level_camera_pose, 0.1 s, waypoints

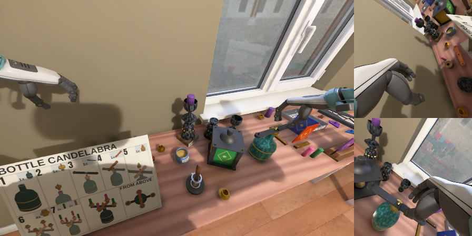R 424 310 356, -11 99 -1, -30 -2 95, 27, tips 14 24 124, 21 66 126, 3 66 125. L -376 198 325, -23 95 23, -71 0 -70, 50, tips 15 -14 125, 21 -79 125, 4 -80 125. Base. Head 0 39. Camera 512, 0 63 77, 100 0 0
R606577339489599499470498595027t500500500i500500500m500500500 L406549331477595523429500430050t500500500i500500500m500500500 B500500500 E500500

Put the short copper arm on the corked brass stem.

R592568333491600499460497591026t501503500i500502500m500501500 E498503
